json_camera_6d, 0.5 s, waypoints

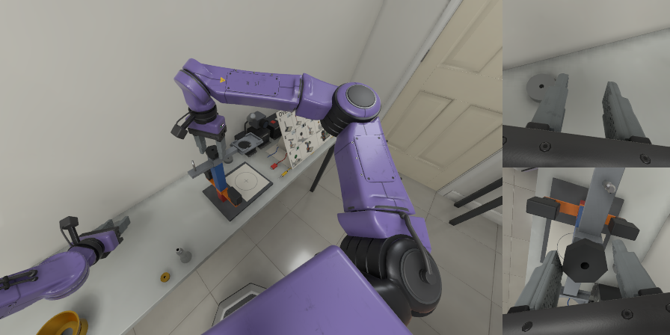R -123 -52 531, -1 65 76, -94 -25 21, 57. L -447 186 561, -19 -22 96, 97 -17 15, 41. Base. Camera 664, 0 -66 -75
{"right": {"position": [-0.123, -0.052, 0.531], "rotation": [-0.330, 0.712, -0.620, -0.944, -0.253, 0.212], "gripper": 0.057}, "left": {"position": [-0.447, 0.186, 0.561], "rotation": [-0.131, -0.960, -0.249, 0.973, -0.172, 0.151], "gripper": 0.041}, "base": [0.000, 0.000, 0.000]}

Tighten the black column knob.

{"right": {"position": [-0.122, -0.053, 0.531], "rotation": [-0.213, 0.737, -0.642, -0.977, -0.163, 0.137], "gripper": 0.006}, "left": {"position": [-0.447, 0.186, 0.561], "rotation": [-0.131, -0.960, -0.249, 0.973, -0.172, 0.151], "gripper": 0.041}, "base": [0.000, 0.000, 0.000]}
